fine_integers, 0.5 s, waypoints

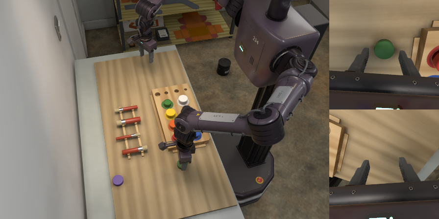R 476 -347 144, 0 1 -100, 43 -90 -1, 60. L 485 223 51, 0 0 -100, -21 -98 0, 61. Base. Camera 758 803 1204, -20 -59 -78, -95 31 0
47567,-34664,14398,-30582,-6871,-3,5955,48451,22349,5081,-31211,3307,42,6056,0,0,0

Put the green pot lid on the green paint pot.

47576,-34660,14414,-30580,-6873,-4,5955,48354,22296,2510,-31207,3307,44,6056,-4,1,-2
